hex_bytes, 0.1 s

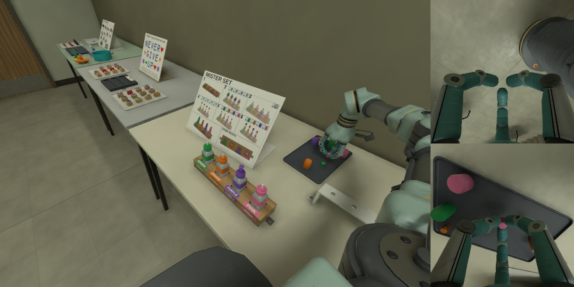R 471 525 567, 3 100 3, -85 4 -52, 9, tips 0 -11 146, 11 6 146, -12 6 146. L -440 366 84, 0 100 0, 94 1 35, 15, tips 0 16 132, 14 -8 132, -14 -8 132. Base. Camera 573, 0 64 77, 100 0 0

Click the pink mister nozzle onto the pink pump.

80E91F78C800800800FFF800800800800800800800800800800800800800800800E3C800800800800800800800800800800800800
